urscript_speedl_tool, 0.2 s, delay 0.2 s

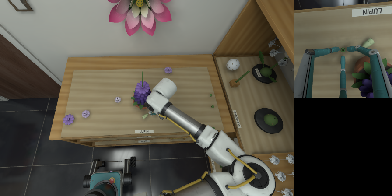R 84 789 257, 0 100 0, -85 0 52, 26, tips 0 -19 199, 17 10 199, -17 9 199. Base. Camera 1587, 2 91 40, 100 -2 0

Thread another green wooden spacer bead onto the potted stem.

speedl(in_tool([0.000, 0.000, 0.000, 0.00, 0.00, 0.00]), a=5)
rq_move(217)
set_thumb([0.000, 0.000, 0.000])
set_index([0.000, 0.000, 0.000])
set_middle([0.000, 0.000, 0.000])
set_base([0.000, 0.000, 0.00])
